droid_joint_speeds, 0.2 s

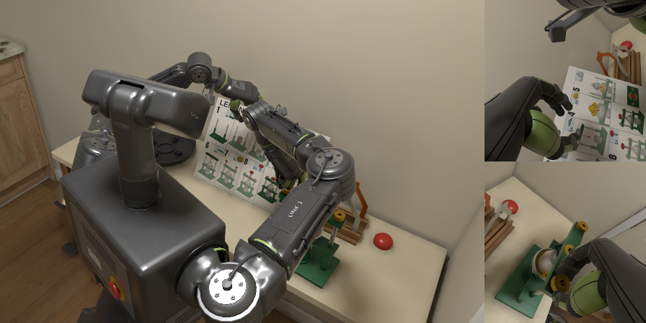R joints 103 -6 -100 74 88 -116 152, 468 19 240, 0 -1 -100, 24 -97 1, 21, tips 15 28 124, 24 65 125, 6 64 125, -10 43 56, -22 42 50. L joints 66 58 -39 112 73 -73 1, 522 239 333, 31 2 -95, -73 64 -23, 34, tips 14 -22 124, 24 -71 125, 6 -71 125, -10 -40 66, -21 -39 60. Torso joints 466. Base. Camera -222 -473 977, 56 55 -62, 73 -68 7

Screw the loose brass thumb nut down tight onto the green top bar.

[0.00, 0.00, 0.00, 0.00, -0.01, 0.00, -0.01, 0.93, -0.011, -0.062, 0.019, 0.004, 0.028, 0.007, 0.000, 0.028, 0.009, 0.000, 0.000, 0.000, 0.000, 0.000, 0.000, 0.00, 0.00, 0.00, 0.00, 0.00, 0.00, 0.00, 0.64, 0.000, 0.000, 0.000, 0.000, 0.000, 0.000, 0.000, 0.000, 0.000, 0.000, 0.000, 0.000, 0.000, 0.000, 0.000, 0.000, 0.000, 0.000, 0.00]
